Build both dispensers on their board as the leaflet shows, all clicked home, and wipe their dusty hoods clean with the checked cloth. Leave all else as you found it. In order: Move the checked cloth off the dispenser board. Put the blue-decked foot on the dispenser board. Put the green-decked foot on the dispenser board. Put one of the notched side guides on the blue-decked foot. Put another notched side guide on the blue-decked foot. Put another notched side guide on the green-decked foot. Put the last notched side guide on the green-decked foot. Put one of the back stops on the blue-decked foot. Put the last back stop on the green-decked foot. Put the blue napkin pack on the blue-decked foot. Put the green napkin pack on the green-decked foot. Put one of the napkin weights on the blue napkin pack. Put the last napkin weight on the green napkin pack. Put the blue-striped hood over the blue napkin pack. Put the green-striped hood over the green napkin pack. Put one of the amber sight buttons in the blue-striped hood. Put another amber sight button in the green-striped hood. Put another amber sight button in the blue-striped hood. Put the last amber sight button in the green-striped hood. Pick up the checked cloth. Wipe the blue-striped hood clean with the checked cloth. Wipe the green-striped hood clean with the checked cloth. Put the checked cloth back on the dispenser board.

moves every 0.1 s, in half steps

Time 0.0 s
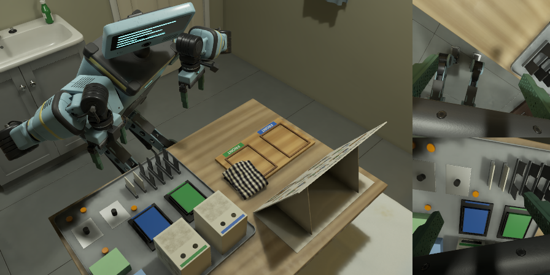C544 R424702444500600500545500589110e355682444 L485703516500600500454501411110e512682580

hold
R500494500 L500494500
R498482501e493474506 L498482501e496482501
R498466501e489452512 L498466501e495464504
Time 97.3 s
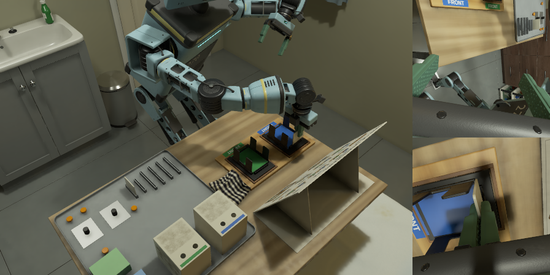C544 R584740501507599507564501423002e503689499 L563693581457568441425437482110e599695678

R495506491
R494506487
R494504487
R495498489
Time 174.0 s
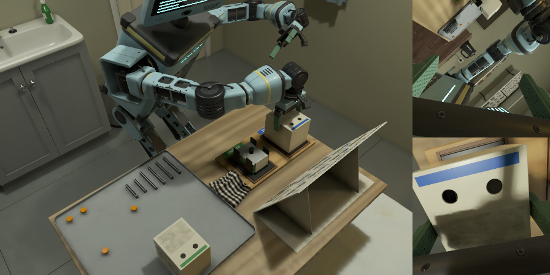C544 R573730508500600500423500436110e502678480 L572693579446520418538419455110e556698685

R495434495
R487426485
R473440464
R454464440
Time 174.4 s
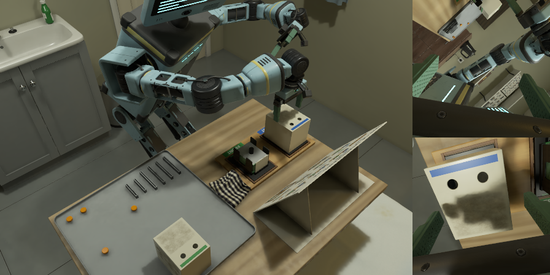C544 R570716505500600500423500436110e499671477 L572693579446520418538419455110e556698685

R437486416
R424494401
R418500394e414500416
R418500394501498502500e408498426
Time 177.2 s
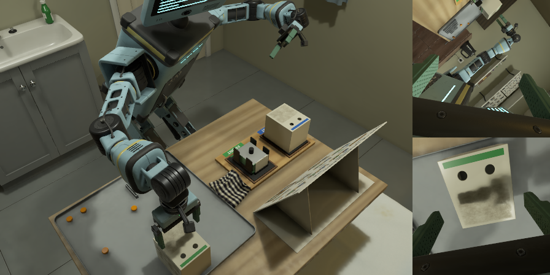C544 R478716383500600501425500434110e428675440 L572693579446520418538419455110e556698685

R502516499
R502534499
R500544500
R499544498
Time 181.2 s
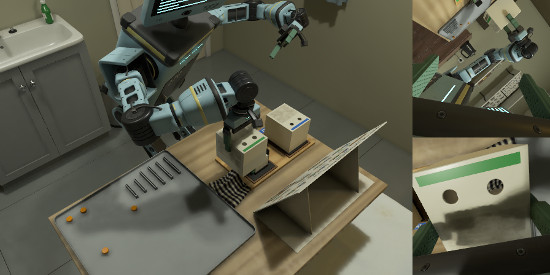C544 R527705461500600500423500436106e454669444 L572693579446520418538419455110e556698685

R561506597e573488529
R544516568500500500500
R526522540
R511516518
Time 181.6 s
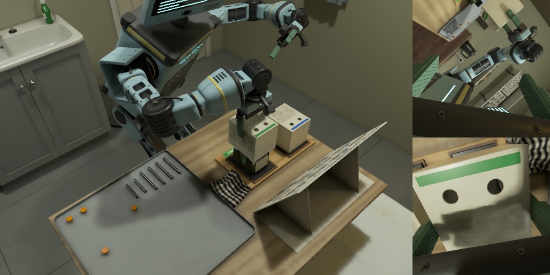C544 R537708477499600500423500436106e467668449 L572693579446520418538419455110e556698685

hold
hold
hold
R498508501
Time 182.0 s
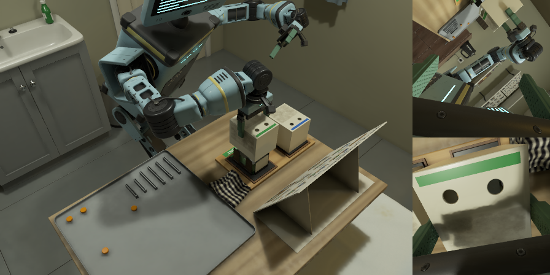C544 R537709478500600500423500436106e467669449 L572693579446520418538419455110e556698685

R498520501
R498528501
R500534500
R500542500
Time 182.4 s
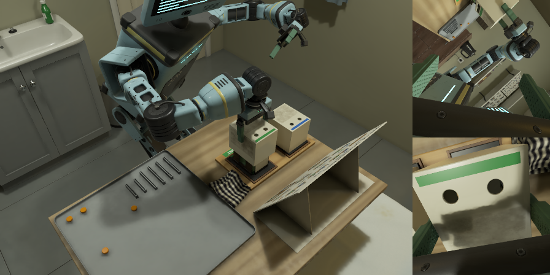C544 R537715478500600500423500436106e467671449 L572693579446520418538419455110e556698685

R500550500
R500552500
R499546498
R500538500
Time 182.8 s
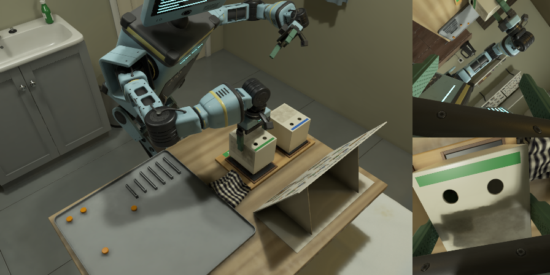C544 R537726478500600501423500436106e466676448 L572693579446520418538419455110e556698685

R500532500
R500522500
R500516500
R500512500
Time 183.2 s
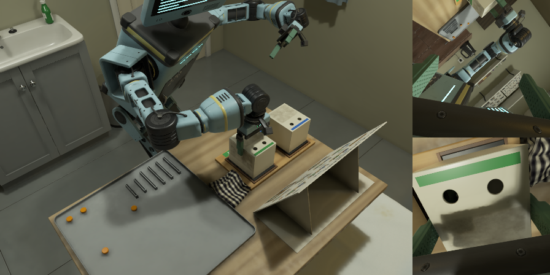C544 R537731478500600501423500436106e466679448 L572693579446520418538419455110e556698685

R500510500
R500508500
R500510500
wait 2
R500500500
R500490500
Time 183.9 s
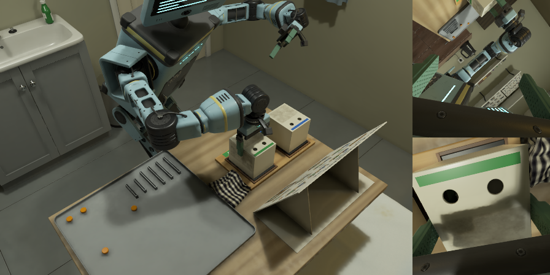C544 R537731478500600500423500436106e466680447 L572693579446520418538419455110e556698685

R500488500
hold
hold
hold
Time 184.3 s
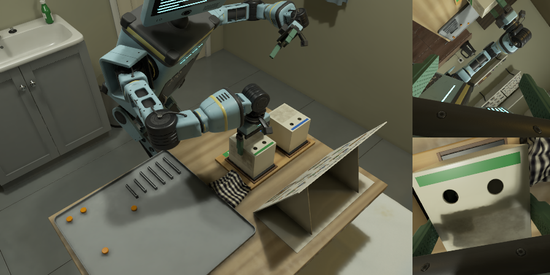C544 R537730478500600501423500436106e466679447 L572693579446520418538419455110e556698685

R500502500
R500508500500498500514
hold
hold
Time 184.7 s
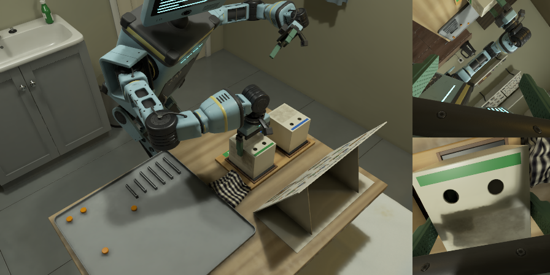C544 R537731478500600501423500436110e466680447 L572693579446520418538419455110e556698685

R500502500
hold
hold
hold
R500480500
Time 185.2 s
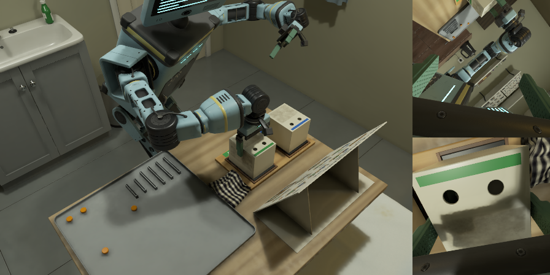C544 R537731478500600501423500436110e466680447 L572693579446520418538419455110e556698685

R498456501
R491432498e494462500
R479426493500500500488
R455440480
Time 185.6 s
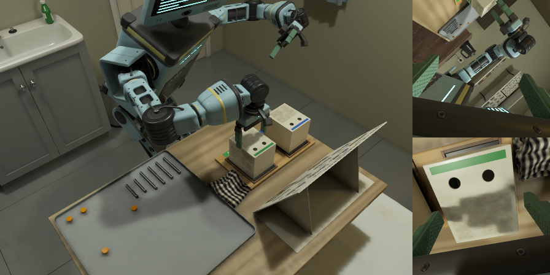C544 R536721477500600500423500436110e464673447 L572693579446520418538419455110e556698685

R426466467500500500460
R400486454501500502464
R383496446501500502460
R376506444500498500466
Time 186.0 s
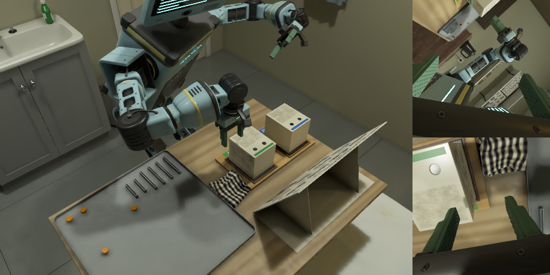C544 R515714468500600500423500436056e444673441 L572693579446520418538419455110e556698685

R374514444
R376524444
R376536446
R381542446
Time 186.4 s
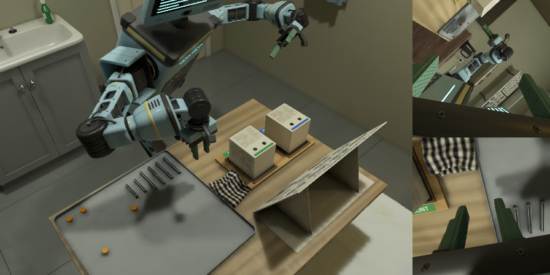C544 R489719456500600500424500435036e414679441 L572693579446520418538419455110e556698685

R381544446501498502500
R381544446
R379546447
R381544446e392514566 Le500500500
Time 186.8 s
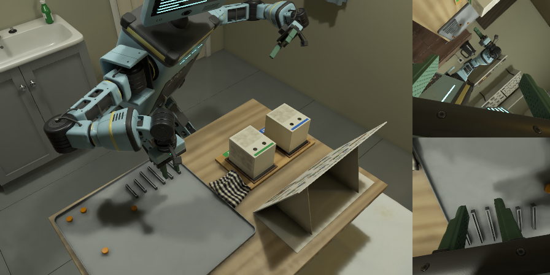C544 R463728445500600501425500434036e387682451 L572693579446520418538419455110e556698685

R381544446e407516568
R388542451500498500500
R400538456
R426528467
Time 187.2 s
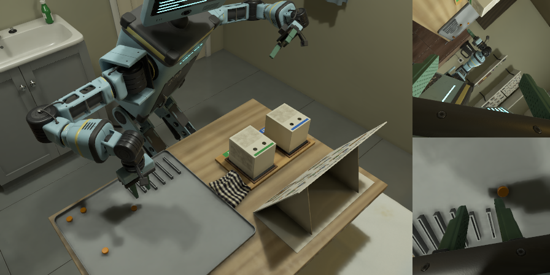C544 R440737434500600501425501434036e370684465 L572693579446520418538419455110e556698685

R450518479
R476508488
R493502496
hold
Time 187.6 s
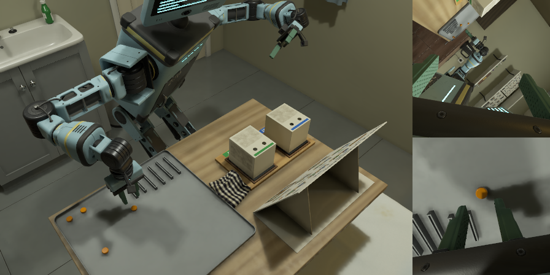C544 R433739431500600501425501434036e366683469 L572693579446520418538419455110e556698685

hold
R500512500
R500526500
R500538500498500501500e500508500
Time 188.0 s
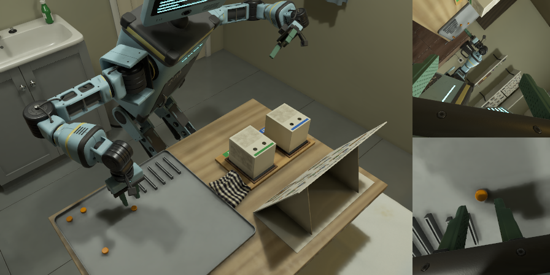C544 R433743431500600501425500434036e366683469 L572693579446520418538419455110e556698685

R501546502
R500544500
R500540500
R500530500
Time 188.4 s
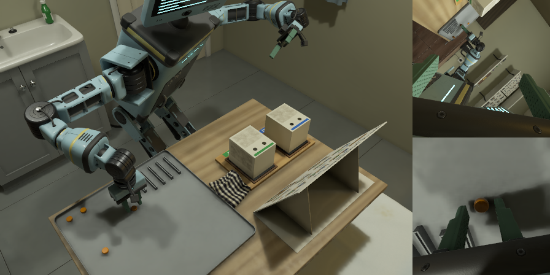C544 R433752431499600500425500434036e367684468 L572693579446520418538419455110e556698685

R500520500
R500510500
R500506500
hold
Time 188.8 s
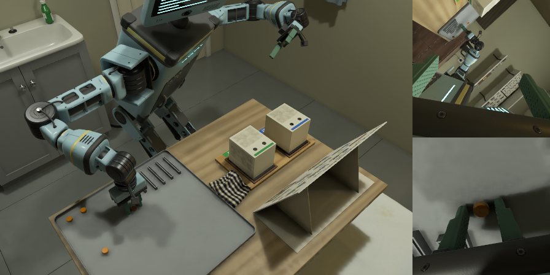C544 R433754431500600500425500434036e367683468 L572693579446520418538419455110e556698685

hold
R500500500500500500474
hold
hold
hold
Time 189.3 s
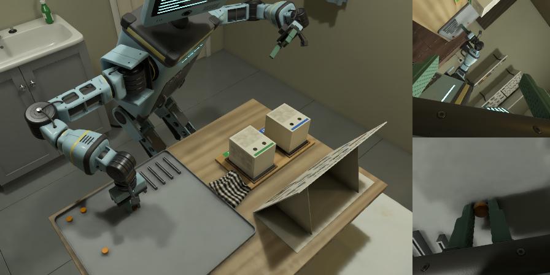C544 R433754431500600500425500434020e367683468 L572693579446520418538419455110e556698685

hold
hold
R505480503
R514458506
R538442518e513504486
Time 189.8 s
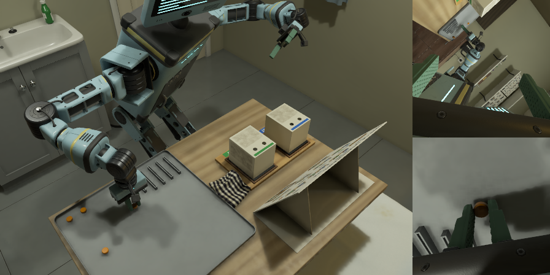C544 R434750432500600500425500434020e367683468 L572693579446520418538419455110e556698685

R567438531e529506469
R594442544
R610448552
R620450555
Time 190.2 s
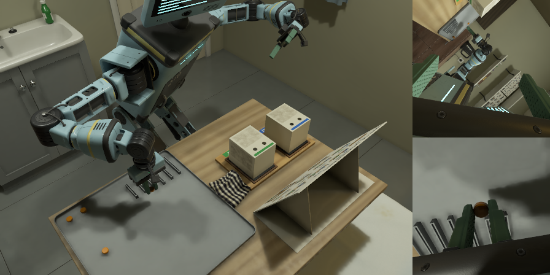C544 R452738440499600500425499434020e378683458 L572693579446520418538419455110e556698685

R620452555
R620452557
R620452557502500499500e623484442
R620452555e631474455
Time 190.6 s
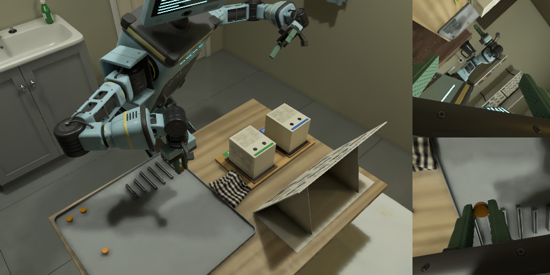C544 R478727452499600500425499434020e402681444 L572693579446520418538419455110e556698685

R620452555e638470467
R618454556e636472480
R618454556e636472497
R622460557e640470508
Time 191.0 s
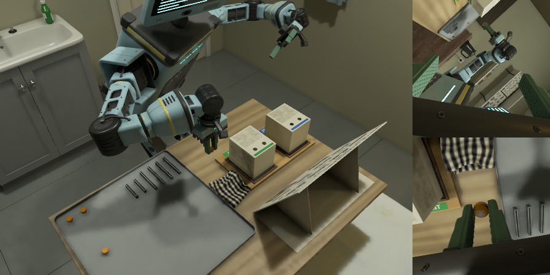C544 R503717464499600500425499434020e432675440 L572693579446520418538419455110e556698685

R625470558e636474520
R625484558e632478531
R625494558
R627500558
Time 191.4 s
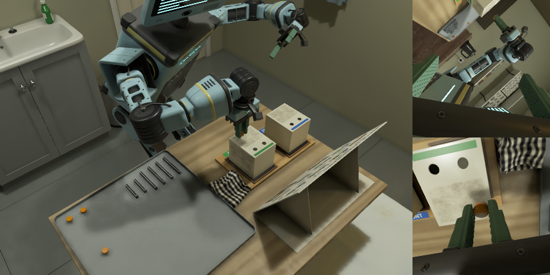C544 R530713477498600500425499434020e461670446 L572693579446520418538419455110e556698685

R629504559
R627502558
R627502558
R619506554
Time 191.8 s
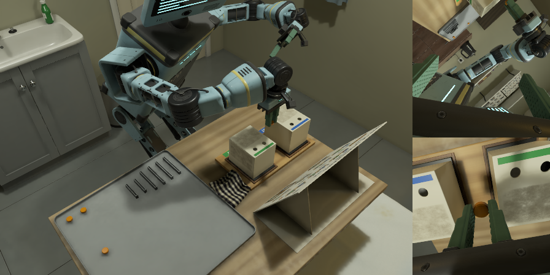C544 R557713490498600501425499434020e486669463 L572693579446520418538419455110e556698685

R605512547
R578518534
R549522517
R522516504
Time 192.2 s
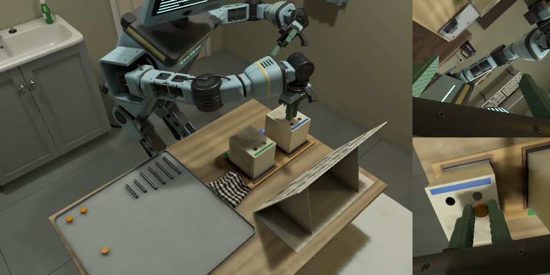C544 R573716498498600501425499434020e500670480 L572693579446520418538419455110e556698685

R506506498
hold
hold
R501510498
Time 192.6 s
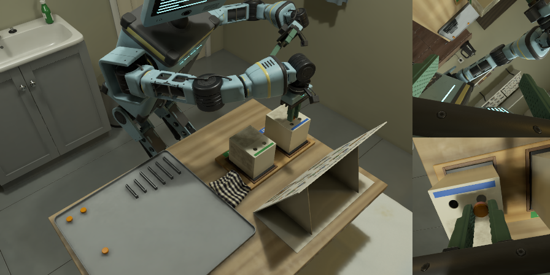C544 R575717499499600501425500434020e501671480 L572693579446520418538419455110e556698685

R501520496
R501522496
R501518498
R500516500
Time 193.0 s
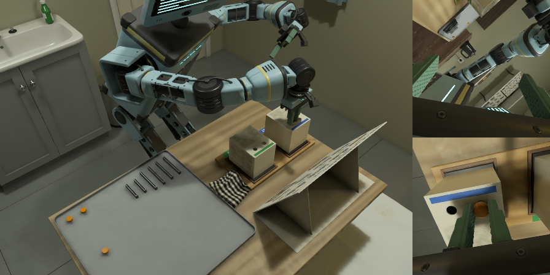C544 R575721498499600501425500434020e501673480 L572693579446520418538419455110e556698685

R500512500
R498506501
hold
hold
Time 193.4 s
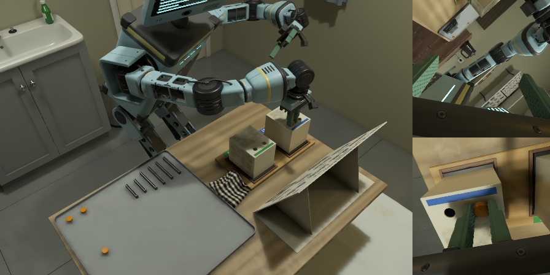C544 R575723498499600501425500434020e501674479 L572693579446520418538419455110e556698685

R501500498
hold
R502502501
R502504501
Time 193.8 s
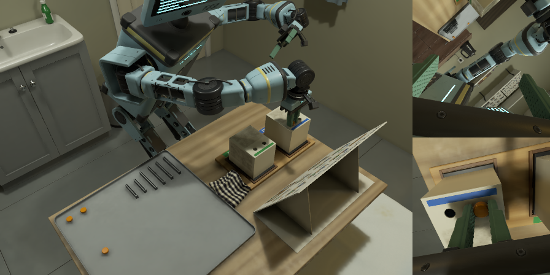C544 R575723498499600501425500434020e501674479 L572693579446520418538419455110e556698685

R500506500
R500508500
R500510500
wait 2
R500502500
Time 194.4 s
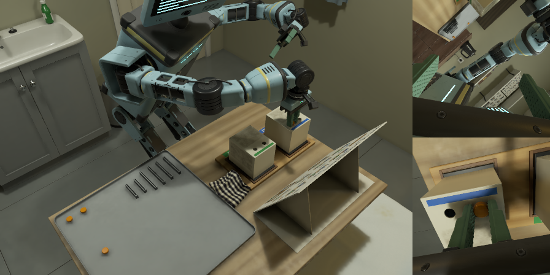C544 R575723498499600501425500434020e501674479 L572693579446520418538419455110e556698685

R500494500
hold
hold
R500494500
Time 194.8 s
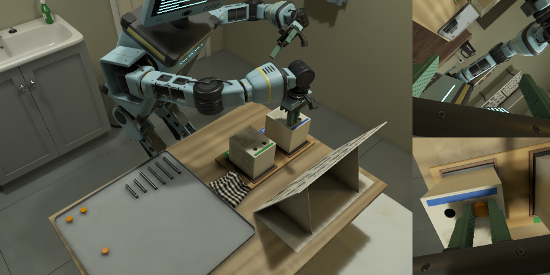C544 R575723498499600501425500434020e501674479 L572693579446520418538419455110e556698685

hold
hold
R500502500
R500506500500500500515
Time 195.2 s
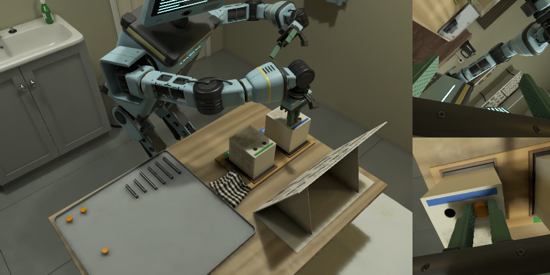C544 R575723498499600500425500434020e501674479 L572693579446520418538419455110e556698685

R500506500500500500512
hold
hold
hold
hold
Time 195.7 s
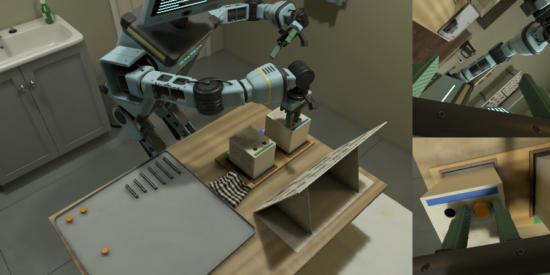C544 R575723498499600500425500434032e501674479 L572693579446520418538419455110e556698685

R498482499
R493462496
R479448485
R461454474500500500503
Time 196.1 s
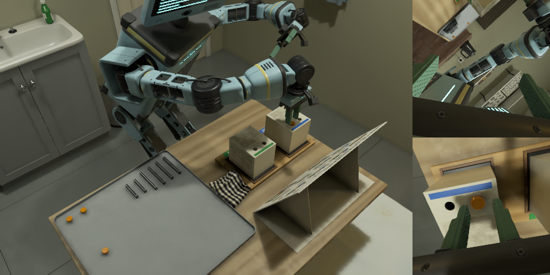C544 R573717497499600500425500434032e499671478 L572693579446520418538419455110e556698685

R434468456
R408486441
R395498430e405498406
R389502425e392500414
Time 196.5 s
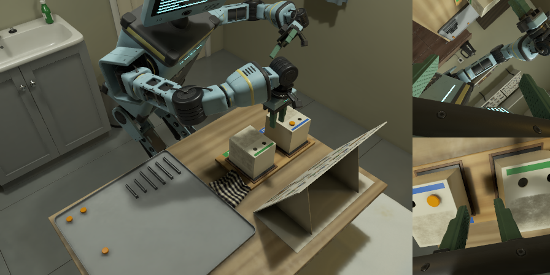C544 R556713485500600500425500434035e483669460 L572693579446520418538419455110e556698685

R389504425
R385508424
R386504426
R388508426
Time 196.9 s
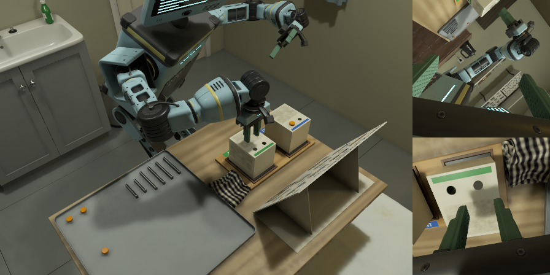C544 R532713469500600500425500434035e459671446 L572693579446520418538419455110e556698685

R387512424
R387516424
R390520427e379516484
R390524427e380516495
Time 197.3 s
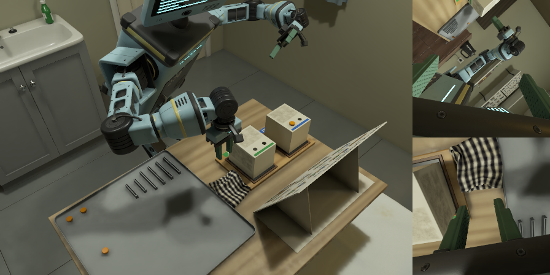C544 R508716453500600500425500434035e433675440 L572693579446520418538419455110e556698685

R392526429e385518506
R390528427
R389528425
R390530427
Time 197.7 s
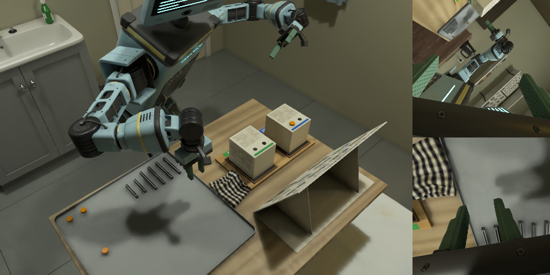C544 R485722437500600500425500434035e409679442 L572693579446520418538419455110e556698685

R390528427
R390528427
R390528427
R389528425
